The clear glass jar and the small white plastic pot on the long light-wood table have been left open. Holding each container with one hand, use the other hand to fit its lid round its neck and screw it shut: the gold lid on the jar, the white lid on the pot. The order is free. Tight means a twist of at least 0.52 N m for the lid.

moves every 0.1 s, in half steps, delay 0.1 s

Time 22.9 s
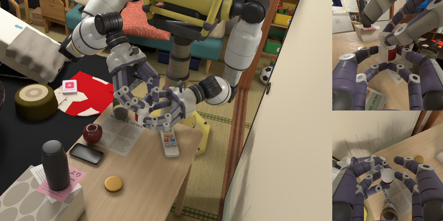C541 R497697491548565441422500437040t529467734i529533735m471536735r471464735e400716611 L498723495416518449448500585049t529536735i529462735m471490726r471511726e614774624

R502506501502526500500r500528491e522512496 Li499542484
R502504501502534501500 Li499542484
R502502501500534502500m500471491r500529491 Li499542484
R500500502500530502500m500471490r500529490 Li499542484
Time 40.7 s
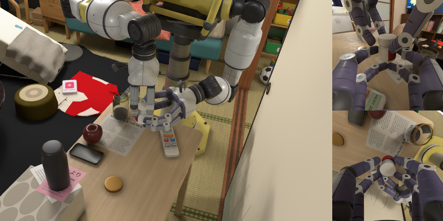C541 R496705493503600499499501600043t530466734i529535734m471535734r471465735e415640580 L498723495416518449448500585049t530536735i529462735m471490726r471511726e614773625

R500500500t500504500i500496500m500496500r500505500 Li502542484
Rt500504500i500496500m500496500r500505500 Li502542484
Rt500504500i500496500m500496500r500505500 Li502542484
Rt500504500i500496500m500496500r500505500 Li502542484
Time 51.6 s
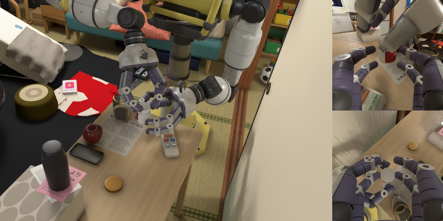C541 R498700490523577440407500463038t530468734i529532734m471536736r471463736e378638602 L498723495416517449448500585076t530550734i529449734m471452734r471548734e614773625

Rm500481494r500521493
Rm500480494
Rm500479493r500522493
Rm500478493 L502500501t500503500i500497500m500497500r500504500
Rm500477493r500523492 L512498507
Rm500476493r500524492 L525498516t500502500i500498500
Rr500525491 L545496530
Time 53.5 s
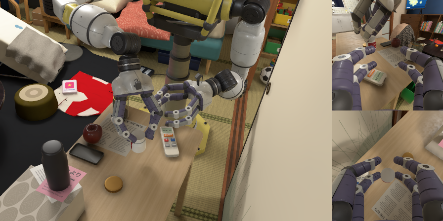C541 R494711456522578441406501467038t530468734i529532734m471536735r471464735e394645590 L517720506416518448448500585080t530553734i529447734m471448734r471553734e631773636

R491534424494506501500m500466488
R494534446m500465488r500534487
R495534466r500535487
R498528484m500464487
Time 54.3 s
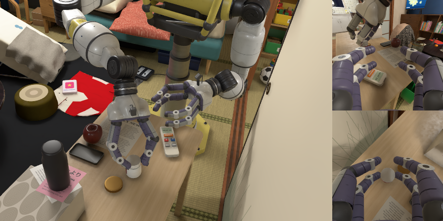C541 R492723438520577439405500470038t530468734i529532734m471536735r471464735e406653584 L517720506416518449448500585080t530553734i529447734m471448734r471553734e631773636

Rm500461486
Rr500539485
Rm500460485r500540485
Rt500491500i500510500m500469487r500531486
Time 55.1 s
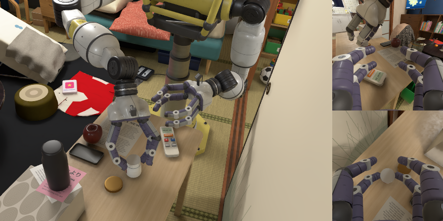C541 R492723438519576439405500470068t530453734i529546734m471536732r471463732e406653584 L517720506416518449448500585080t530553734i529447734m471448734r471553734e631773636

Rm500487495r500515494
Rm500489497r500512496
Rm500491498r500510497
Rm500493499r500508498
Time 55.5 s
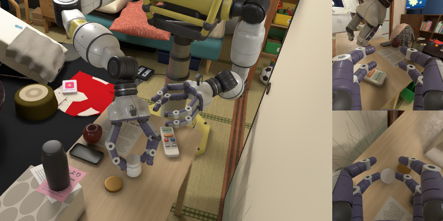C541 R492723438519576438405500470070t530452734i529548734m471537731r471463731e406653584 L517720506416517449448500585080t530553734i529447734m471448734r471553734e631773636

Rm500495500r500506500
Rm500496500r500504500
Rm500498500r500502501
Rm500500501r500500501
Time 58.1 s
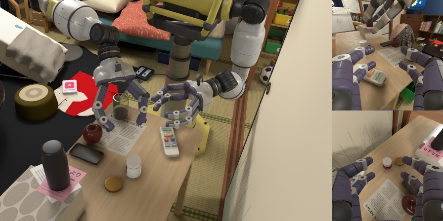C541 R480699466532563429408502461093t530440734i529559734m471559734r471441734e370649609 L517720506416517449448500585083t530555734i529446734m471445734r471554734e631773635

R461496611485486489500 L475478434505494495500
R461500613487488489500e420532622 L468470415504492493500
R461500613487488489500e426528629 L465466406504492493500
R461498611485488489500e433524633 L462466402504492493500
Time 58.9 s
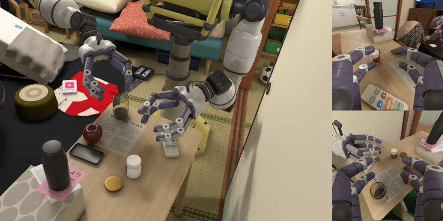C541 R464696511549541423415502447093t530440734i529559734m471559734r471441734e340662660 L504711473421528445443499582083t530555734i529446734m471445734r471554734e606770595

R471544594485488489500 L442496403504488493500
R474568583485490489500 L440498402504488491500
R479586571485490489500 L440500402504488491500
R487600553487492491500 L443504407504488491500
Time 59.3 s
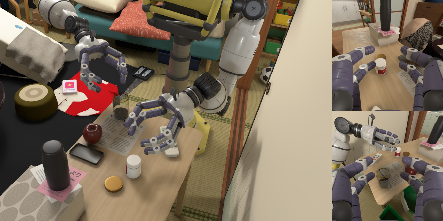C541 R458702530556529423419501441093t530440734i529559734m471559734r471441734e336669686 L493710453426534442438499579083t530555734i529446734m471445734r471554734e592762578

R490602534490494492500 L445510415504490493500
R497604521492494494500 L448522425503492495500
R497594511495496495500 L455538439501494496500
R501566504496498499500 L469548459500494498500
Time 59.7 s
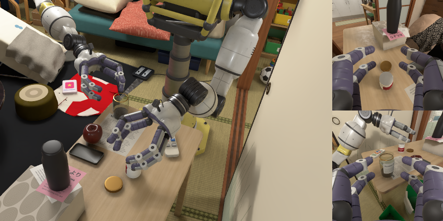C541 R456722539562520424422500437093t530440734i529559734m471559734r471441734e338681697 L482712435431540440434499575083t530555734i529446734m471445734r471554734e581753565

R502546501 L474548472
R502520501 L483540484
R500506500502500500500 L491530490
hold
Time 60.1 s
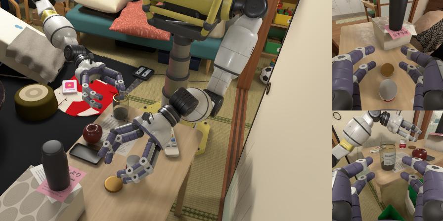C541 R456732539563517424423500436093t530440734i529559734m471559734r471441734e340687697 L476721428432541439433499574083t530555734i529446734m471445734r471554734e579752565

hold
hold
L500502500
R500502500
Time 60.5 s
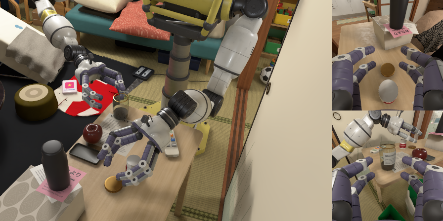C541 R456732539563517424423500436093t530440734i529559734m471559734r471441734e340686697 L476722427433541438433500574083t530555734i529446734m471445734r471554734e579753566

hold
hold
R500502500
hold
hold
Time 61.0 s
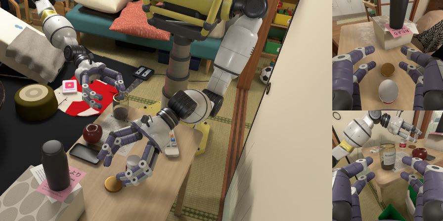C541 R456733539563517424423500436093t530440734i529559734m471559734r471441734e340686697 L476723427433541438432500574083t530555734i529446734m471445734r471554734e579753566

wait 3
R500502500e502496500 L500502500e509494502
Re504492499 Le512488505
Re506488499 Le511482510
Re506486499 Le507478513
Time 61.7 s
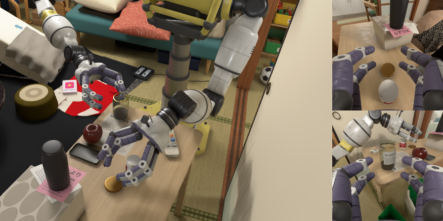C541 R456733539563517424423500436093t530440734i529559734m471559734r471441734e340685697 L476722427433541438432500574083t530555734i529446734m471445734r471554734e580751566

Re508482498 Le510474514
Re508480498 Le510470516
Re510478498 Le510468516
Re510478498 Le510466516
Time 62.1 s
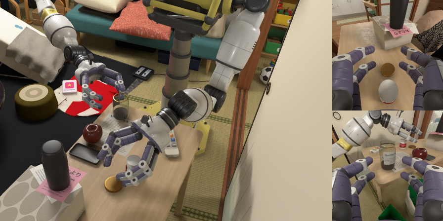C541 R456733539563517424423500436093t530440734i529559734m471559734r471441734e341682696 L476723427433541438432500574083t530555734i529446734m471445734r471554734e582746569

Re510476498 Le510466516
Re510478498 L500500500e510466516
R500500500e510476498 Le510466514
Re507478496 Le509468512
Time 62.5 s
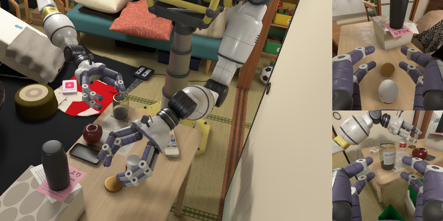C541 R456733539563517424423500436093t530440734i529559734m471559734r471441734e343677695 L476723427433541438432500574083t530555734i529446734m471445734r471554734e584739572

R500500500e508482498 L500500500e509472510
Re506484499 Le506476509
Re504488499 Le504480507
R500500500
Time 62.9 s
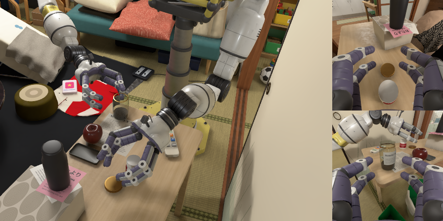C541 R456733539563517424423500436093t530440734i529559734m471559734r471441734e345673694 L476723427433541438432500574083t530555734i529446734m471445734r471554734e586733574

Re502494501 Le503492503
hold
L500496500
hold
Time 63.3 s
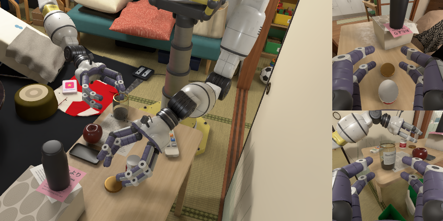C541 R456732539563517424423500436093t530440734i529559734m471559734r471441734e345671694 L476723427433541438432500574083t530555734i529446734m471445734r471554734e586731575

hold
hold
R506500492 L498508499498500500500
R514500484 L495522497
R527502468 L493542496497498503500
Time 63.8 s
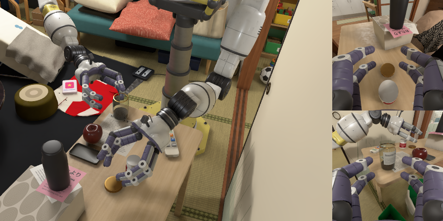C541 R457733539563517424423500436093t530440734i529559734m471559734r471441734e345672694 L475723427433541438432500574083t530555734i529446734m471445734r471554734e586731575

R534502456 L492550494497498505500
R541502450 L493550496497498505500
R539502453 L495540495
R530502463 L498528500
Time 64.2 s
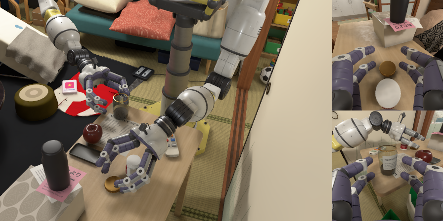C541 R463733531563517424423500436093t530440734i529559734m471559734r471441734e349677686 L474732426432538437432500573083t530555734i529446734m471445734r471554734e587733577

R522502474 L500516500
R514502482
R509500487 L500502500
hold
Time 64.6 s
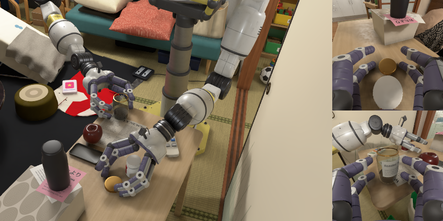C541 R469734524563517424423500436093t530440734i529559734m471559734r471441734e352682680 L474736426432537437431500573083t530555734i529446734m471445734r471554734e588733578

R502500500
hold
hold
Rt500505500i500495500m500495500r500505500 Lt500488500i500512500m500512500r500489500
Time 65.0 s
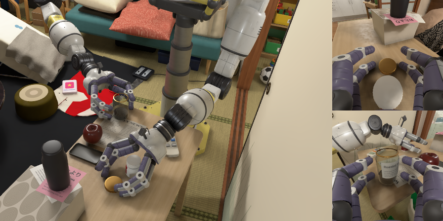C541 R469734524563517424423500436093t530440734i529559734m471559734r471441734e353682680 L474736426432538437431500573083t530555734i529446734m471445734r471554734e588733578

hold
Rt500505500i500495500m500495500r500505500 Lt500488500i500512500m500512500r500489500
Rt500504500i500495500m500495500r500505500 Lt500497499i500504499m500504499r500496499
Rt500504500i500495500m500495500r500505500 Lt500491497i500514496m500515496r500485496
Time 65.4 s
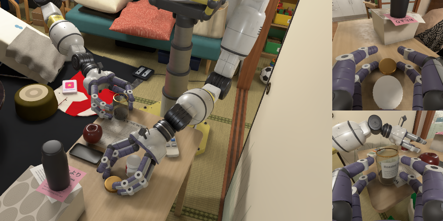C541 R469734524563517424423500436084t530445734i529555734m471555734r471445734e353683680 L474736426432538437431500573060t530542734i529457734m471456734r471545734e588733578

Rt500504500i500495500m500495500r500505500 Lt500484495i500524492m500526492r500474492
Rt500504500i500495500m500495500r500505500 Lt500483495i500525492m500529491r500471492
Rt500504500i500495500m500495500r500505500 Lt500492498i500513496m500526493r500474493
Rt500504500i500495500m500495500r500505500 Lt500513505i500481507m500503501r500497501
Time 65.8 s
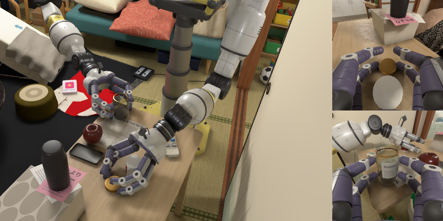C541 R469734524563517424423500436074t530450734i529549735m471549735r471451734e353683680 L474736426432538437431500573022t530527729i529479727m471458734r471542733e588733578

Rt500504500i500495500m500495500r500505500 Lr500497502
Rt500499500i500499500m500501500r500501500 Lm500504501r500496502
Rt500509498i500486497m500486497r500513497 Lm500506500r500494500
Rt500519495i500472492m500472492r500527492 Lr500493499
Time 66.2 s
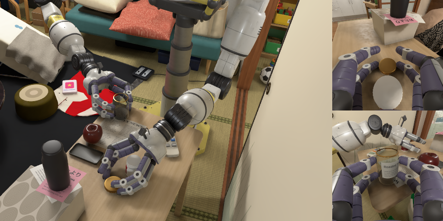C541 R469734524563517424423500436068t530453734i529546735m471547735r471454735e353683680 L474736426432538437431500573051t530539734i529462734m471456735r471544736e588733578

Rt500527492i500462487m500461487r500538487 Lm500507499r500493499
L500498500m500508498r500492498
L500494500m500509498r500491498
Rr500537488 L500482500
L500466500m500510498r500490498
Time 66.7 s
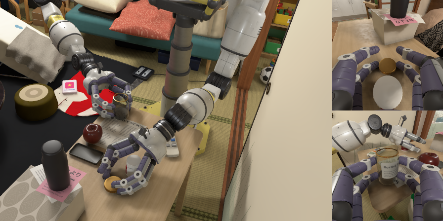C541 R469734524563517424423500436063t530455734i529544734m471544734r471456734e353683680 L474736426432538437431500573053t530539734i529461734m471457736r471543736e588733578

L500446500r500490497
L500426500m500511497r500489497
L499412504m500512497r500488497
L497406511r500488497
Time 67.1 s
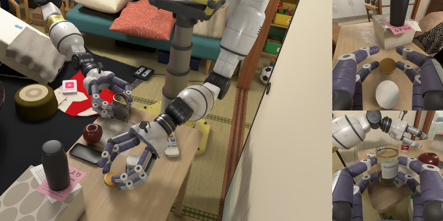C541 R469734524563517424423500436063t530455734i529544734m471544734r471456734e353683680 L474726426432537436431500573053t530539734i529461734m471457736r471543735e585732577

L493412529501502498500m500513496
L490424550501506498500r500487496e491496496
L486438574501510498500m500514496
L482452591503512495500r500486496
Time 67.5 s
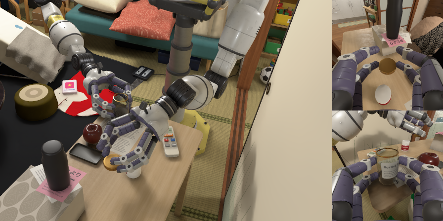C541 R469734524563517424423500436063t530455734i529544734m471544734r471456734e353682680 L473708432432538438433500574053t530539734i529461734m471457735r471543735e581730575

L477462603503512495500m500515496r500485496
L477470609503514495500
L479480611503516497500m500516496r500484496
L479488611505516497500
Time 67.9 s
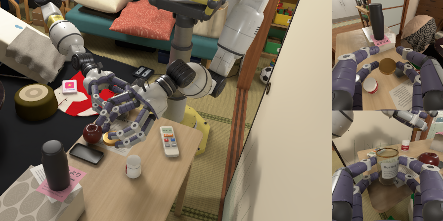C541 R469734524563517424423500436063t530455734i529544734m471544734r471456734e353682680 L469699452429541443438501579053t530539734i529461734m471457735r471543735e580732582

L478490613505516497500m500517496r500483496
L476490614505516495500e504510532
L478492613503516495500m500518496r500482496e506510530
L478496613505518495500
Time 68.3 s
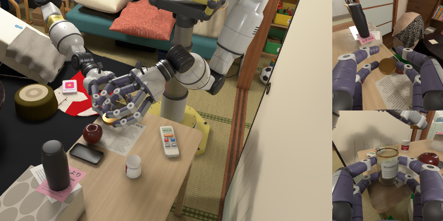C541 R469734524563517424423500436063t530455734i529544734m471544734r471456734e353682680 L465697476425544451446501584053t530539734i529461734m471457735r471543735e581735591

L476502614505518497500m500519495r500481495
L477510611505516497500
L478518607505516497500m500520495r500480495e527514526
L480520598505516497500e549514500
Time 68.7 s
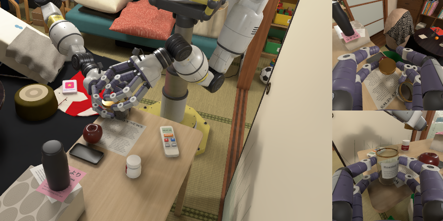C541 R469734524563517424423500436063t530455734i529544734m471544734r471456734e353683680 L461697499422547459454501589053t530539734i529461734m471457735r471543735e581738600

L486520574503512497500m500521495r500479495e544512493
L489516552504510499500
L492510531m500522495r500478495
L497504513502506500500
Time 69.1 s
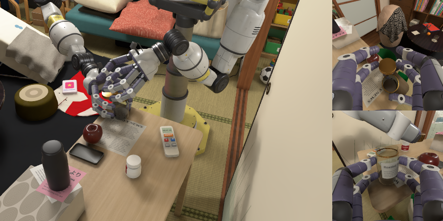C541 R469734524563517424423500436063t530455734i529544734m471544734r471456734e353683680 L458700515420549464459501591053t530539734i529461734m471458735r471543735e588740602

Lm500523494r500477494
Lm500523494
Lm500524494r500476494
hold
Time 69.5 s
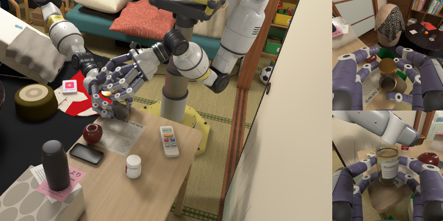C541 R469734524563517424423500436063t530455734i529544734m471544734r471456734e353683680 L457701517420549466462500592053t530539734i529461734m471458735r471542735e589740602

hold
Lm500525493r500475493
hold
Lm500526493r500474493
hold
Lm500527493r500473493
L502500501
L512502507r500473492
L526506512m500528492r500472492
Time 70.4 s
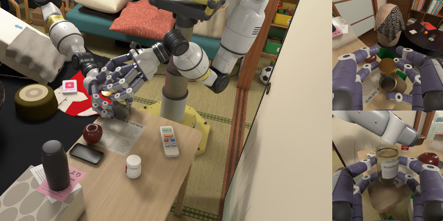C541 R469734524563517424423500436063t530455734i529544734m471544734r471456734e353683680 L457701517420549467462500592053t530539734i529461734m471458735r471542735e589740602

L536508518
R500498500 L540510519m500529492r500471492
L533510516m500529491
L524512512r500471491
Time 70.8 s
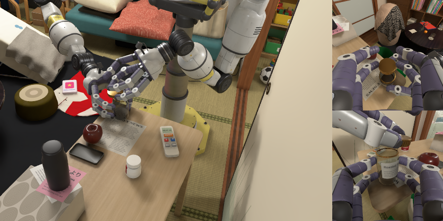C541 R469734524563517424423500436063t530455734i529544734m471544734r471456734e353682680 L464702520420549466462500592053t530539734i529461734m471458735r471542735e594742605

L514512507m500530491r500470491
L509510504
L507508502m500531491
L507504502498500500500m500531490r500469490
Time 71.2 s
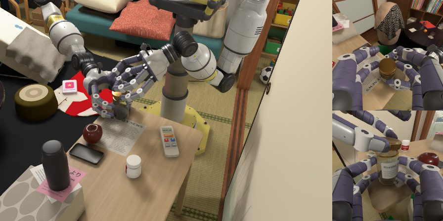C541 R469734524563517424423500436063t530455734i529544734m471544734r471456734e353683680 L468704522420549467462500592053t530539734i529461734m471458735r471542735e598743608

L507504502497500505500
L507504502495500512500m500532490r500468490
L507508502494500516500
L507510504494502516500m500533490
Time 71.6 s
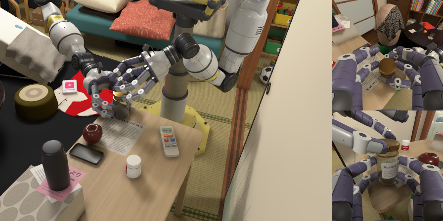C541 R469734524563517424423500436063t530455734i529544734m471544734r471456734e353683680 L469705522418546466462501592053t530539734i529461734m471458735r471542735e602744611

L507510502495508512500m500533489
L504508499498514507500r500467489
R500500500 L501506496499526502500m500534489
L501502496500534500500r500466489
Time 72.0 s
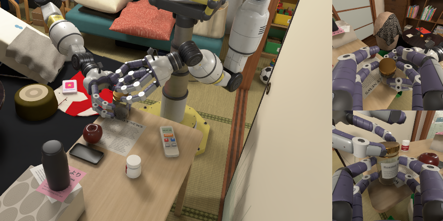C541 R469734524563517424423500436063t530455734i529543734m471544734r471456734e353683680 L470706523413538468466501594053t530539734i529461734m471458735r471542735e611746613

L503500495502536500500
L501500496502534500500m500535489
L501500498500522500500m500535488r500465488
hold
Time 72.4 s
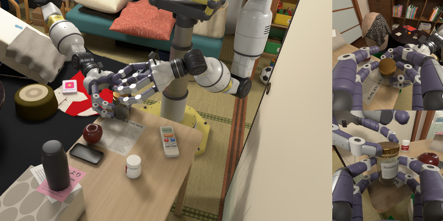C541 R469734524563517424423500436063t530455734i529543734m471544734r471456734e353683680 L469707523408538489488501599053t530539734i529461734m471458735r471542735e620743594

L500500502m500536488
R498500500500500500500 Lr500464488
Lt500507500i500493500m500530489r500470489
Lt500513500i500487500m500523491r500478491
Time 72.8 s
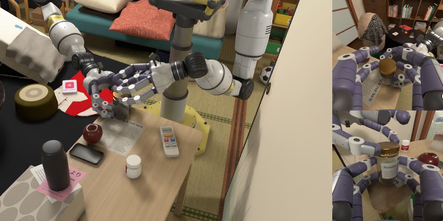C541 R469734524563517424423500436063t530455734i529543734m471544734r471456734e353683680 L469707523408538492492501600053t530539734i529461734m471458735r471542735e621742591

Lm500521491r500480491
Lm500519492r500482492
Lm500517493r500483494
Lm500515495r500485495
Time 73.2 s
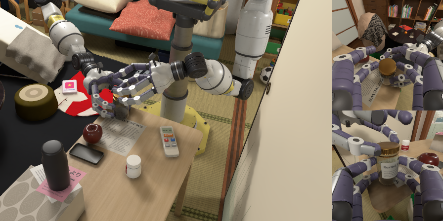C541 R469734524563517424423499436063t530455734i529543734m471544734r471456734e353683680 L469707523408538492492501600079t530552734i529448734m471457732r471542732e621742592

Lm500514496r500487496
Lm500512497r500489497
Lm500510498r500491498
Lm500509498r500492498
Lm500507499r500494499
Lm500505500r500496500
Lm500504500r500498500
Lm500502500r500499500
Lm500501500r500501500
Lm500499500r500502501
Lm500498500r500503501
Lm500497501r500505501
Lm500495501r500506501
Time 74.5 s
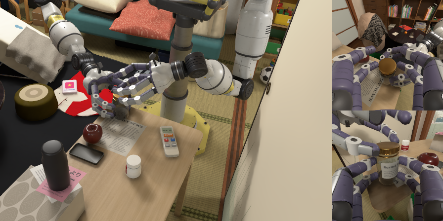C541 R469734524563517424423500436063t530455734i529543734m471544734r471456734e353683680 L469707523408538492492501600079t530552734i529448734m471454733r471546734e621742592

Lm500494501
hold
hold
Lr500501500
Lm500499500
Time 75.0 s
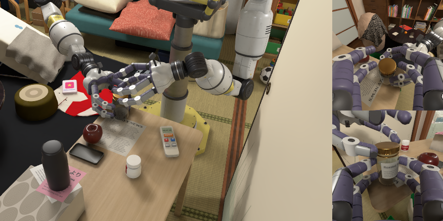C541 R469734524563517424423500436063t530455734i529543734m471544734r471456734e353683680 L469707523408538492492501600079t530552734i529448734m471448734r471552735e621742591

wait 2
L500490498
L495480497501500498500
L477468491504498493500
L455462485509496485500
L428464475515494478500
